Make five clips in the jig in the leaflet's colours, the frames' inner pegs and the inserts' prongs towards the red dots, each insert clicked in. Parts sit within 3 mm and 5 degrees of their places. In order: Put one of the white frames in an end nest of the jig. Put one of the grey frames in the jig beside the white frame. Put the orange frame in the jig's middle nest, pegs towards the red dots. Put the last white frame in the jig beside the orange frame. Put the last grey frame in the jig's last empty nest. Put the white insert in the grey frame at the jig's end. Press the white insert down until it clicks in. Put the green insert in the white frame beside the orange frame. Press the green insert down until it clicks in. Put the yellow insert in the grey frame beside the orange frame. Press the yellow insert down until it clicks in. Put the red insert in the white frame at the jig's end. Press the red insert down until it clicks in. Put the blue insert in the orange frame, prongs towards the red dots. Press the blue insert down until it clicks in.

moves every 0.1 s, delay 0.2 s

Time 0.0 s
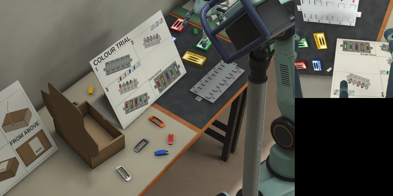C545 R555761595499600500411500455142t500418647i571541647m429541647e606699525

hold
R500498500
R500493500e500493499
R500486500e500485499
R500479500e500480499
R500476500e500480500
R500474500e500480500
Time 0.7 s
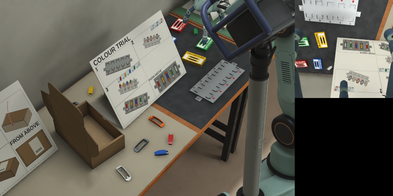C545 R555755595499600500411499455142t500418647i571541647m429541647e606693525

R500476500e500480500
R499479501e500480500
R499479501e500479500
R500480500e500479500
R500479500e500478499
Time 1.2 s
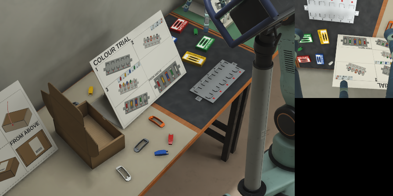C545 R554742595499600500411499455142t500418647i571541647m429541647e605682525

R500479500e500477499
R500478501e500476499
R500477501e500475499
R500479500e500475499
R500483500e500475499
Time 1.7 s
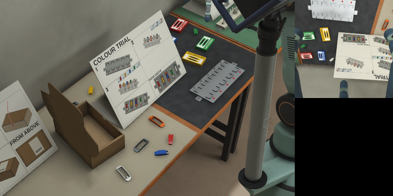C545 R555730595499600500411499455142t500418647i571541647m429541647e605670525

R500491500e500478500
hold
R500501499
hold
hold
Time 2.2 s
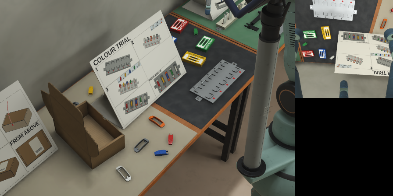C545 R554726596500600500411499455142t500418647i571541647m429541647e605661525

R500499501
B501500501
B502502510
B505506524
B509509540
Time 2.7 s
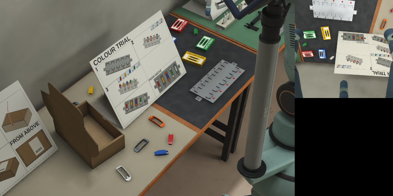C545 R553726595499600500411499454142t500418647i571541647m429541647e605661525

B512512553
B514515563
B516516569
B516516569
B514516566
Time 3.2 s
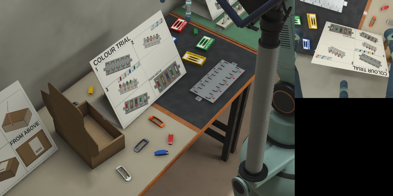C545 R527725581500600500422500437142t500418647i571541647m429541647e591661524

B513514560
B511511549
B507508534
B504504519
hold
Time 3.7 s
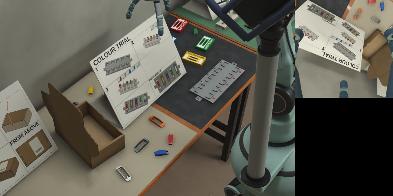C545 R503726563500600500437500422142t500418647i571541647m429541647e578661519

hold
hold
hold
hold
R498509491t500512500i490494500m510494500
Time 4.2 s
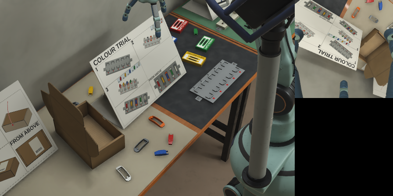C545 R503725562499600500438500422142t500418647i571541647m429541647e578661519

R497519480500501500500
R495528469500502500500t500510499i491495499m509495499
R493535461500502500500t500507499i491495499m509495499
R492540458500502500500t500506500i490495500m510495500
R493542458500503500500t500506500i490494500m510494500
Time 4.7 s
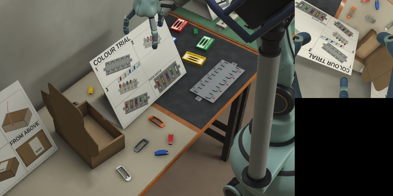C545 R501737550500600500436500423119t500432646i558533647m442533647e579660516

R493542458500503500500t500506500i489494500m511494500
R493542457499503501500t500507500i490494500m510494500
R493541458499503501500t500508500i490494500m510494500
R494541458500504500500t500508500i490494500m510494500
R494543457500504500500t500509500i490494500m510494500
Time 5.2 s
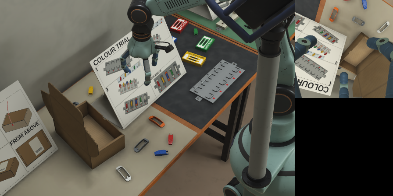C545 R497760527500600500432500427088t500443647i543525647m457525647e574662513

R495542458499503501500t500509500i490494500m510494500
R495542458499503501500t500511500i496497500m504497500
R494543458499504500500t500512500i496498500m504498500
R489542459499504500500t500511500
R483542461500504501500t500509498i484491495m516491495
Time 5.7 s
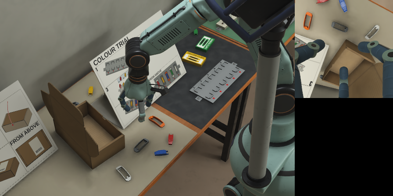C545 R494784503500600500427501432060t500458647i532518647m468518647e561667508

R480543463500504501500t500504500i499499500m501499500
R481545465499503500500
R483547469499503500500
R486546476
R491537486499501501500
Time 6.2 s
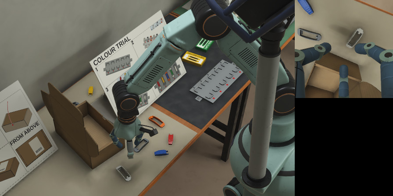C545 R485808483501600501422501437050t500466646i528516646m472516646e540682498

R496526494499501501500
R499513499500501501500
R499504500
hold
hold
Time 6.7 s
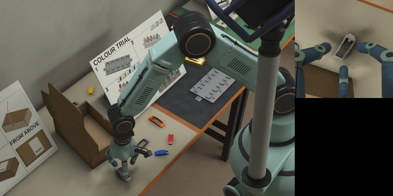C545 R482820479500600500421500439051t500466647i529517647m471517647e533690495

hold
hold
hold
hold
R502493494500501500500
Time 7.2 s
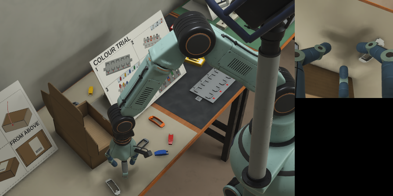C545 R482820479500600500421500439051t500466647i529517647m471517647e533690495

R502488486500503500500
R499491472501506501500
R493499462502507501500
R484506465502502501500
R478512475501498501500
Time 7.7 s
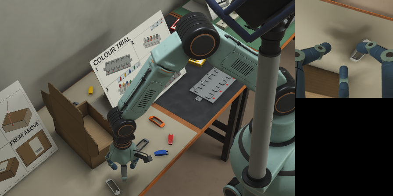C545 R481817469499600502417500445051t500466647i529517647m471517647e534689489

R480514489500497501500
R486514499
R493509502500499500500
R498503501
hold
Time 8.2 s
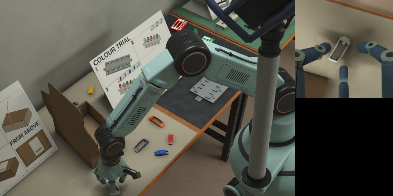C545 R473823462499600503418501442051t500466647i529517647m471517647e529698484

hold
hold
R500502501
R499504502
R499505503
R499505502
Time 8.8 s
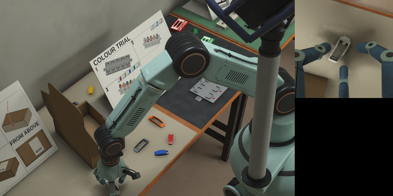C545 R473824463498600503419500442051t500466647i529517647m471517647e528698484

R499505501
R499505501
R500506501
R500506500
R500506500
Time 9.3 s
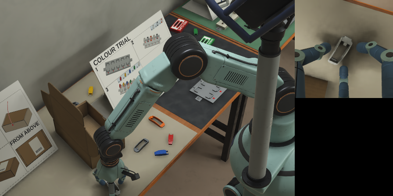C545 R472827464498600503419500442051t500466647i529517647m471517647e527700484

R500505500
R500505500
R500500500
Ri501501501
hold
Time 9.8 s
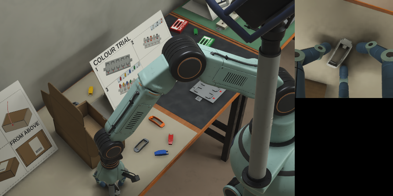C545 R472828463498600503419500442051t500466647i529516646m471517647e526701484

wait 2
Ri500501500
R501500500t500505500i496498500m504498500
hold
Rt500505500i496497500m505498500
Rt500505500i496497500m504498500
Rt500505500i496498500m504498500
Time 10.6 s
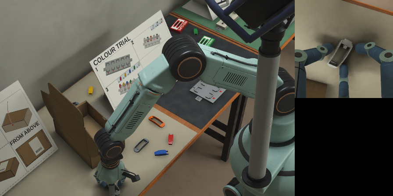C545 R472828463498600503419500442043t500471647i526515647m474515647e526701484

Rt500505500i496498500m504497500
Rt500505500i496498500m504497500
Rt500501500i499499500m501499500
Rt500504498i496497498m504497498
Rt500506497i493495497m507496497
hold
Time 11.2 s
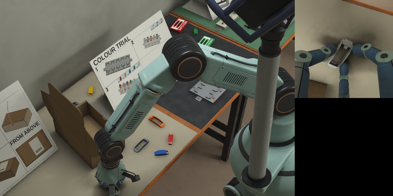C545 R472828463498600503419500442034t500475647i522513647m478513647e526701484

Rt500507498m505496498
Rm502496499
Rt500506498i497495498m500496499
Ri498494498
R501497501
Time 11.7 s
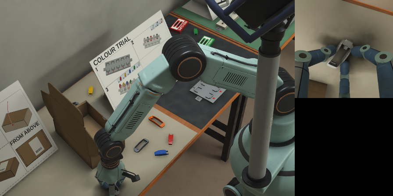C545 R472828463498600503419500442029t500476647i519513646m483512645e526701484

R507488501
R514479506500499501500
R524477522
R530479539500498500500
R531481550500497499500i499495500m500496500
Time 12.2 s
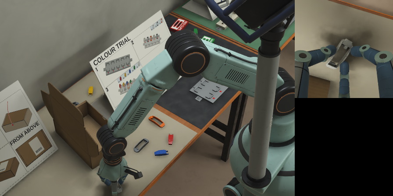C545 R477822466497600503419499441028t500476647i518512645m483511645e532692488

R530485554500496499500
R531488556500496499500
R533490556500496499500t500507497m499495499
R534492554500496499500
R535494554501496500500
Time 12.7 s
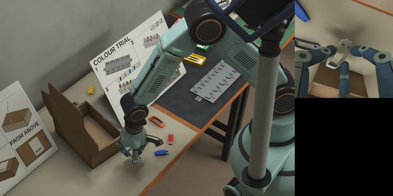C545 R494814494497600502423499436028t500476647i518511646m482511646e544678504

R537496555501496500500
R538497554501495499500
R537498554501495499500
R537499553501496499500
R539501552500496499500
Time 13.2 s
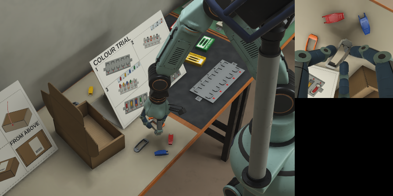C545 R514811523497600502429499430028t500476646i518511646m482511646e556671519

R540502551500496500500
R541503551501496500500
R543505550501496499500
R545507550501496499500
R544510548501497499500
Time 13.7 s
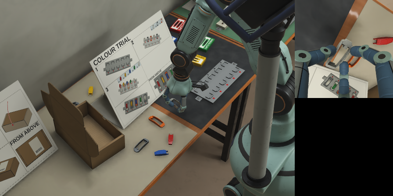C545 R535812551496600501434499425028t500476646i518511646m482511646e566670533

R543514546501497499500
R537517540
R526520528501499500500
R514519516
R506512506
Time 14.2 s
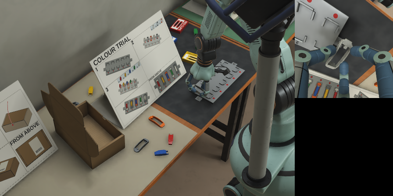C545 R557819575497600502438499421028t500476646i518511646m482511646e572675549

hold
hold
hold
R500501502499499498500
R501502503497497497500
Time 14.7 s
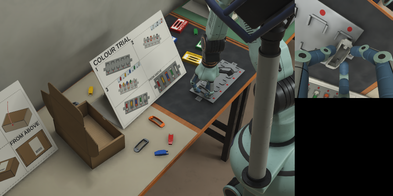C545 R559823577497600502439500421028t500476646i518511646m482511646e572678552

R502504504497496496500
R502504503498497497500
R500504501
R500505500
R500506500
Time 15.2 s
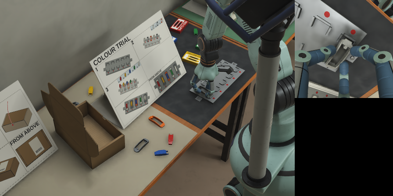C545 R560824578502600498442500418028t500476646i518511646m482511646e570680554

R500505500
R500500500
Ri501495499
hold
hold
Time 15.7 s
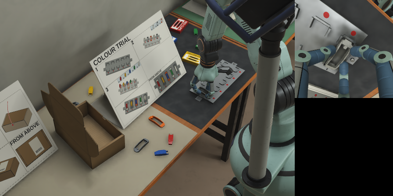C545 R560825578502600498442500418028t500476646i518511646m482511645e570680555

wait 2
Rt500505499i500497500m500497500
Rt500502500i500499500m500499500
Rt500499500i501501500m499501500
Rt500497500i503502500m497502500
Rt500496499i504502500m495502500
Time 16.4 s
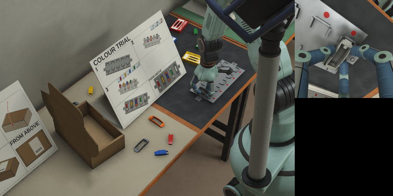C545 R560825578502600499442500418029t500475647i518511646m482511646e570680555

Rm496501500
Ri503501500m497501500
Ri502501500
R500499500
R500494500i502501501m498501501
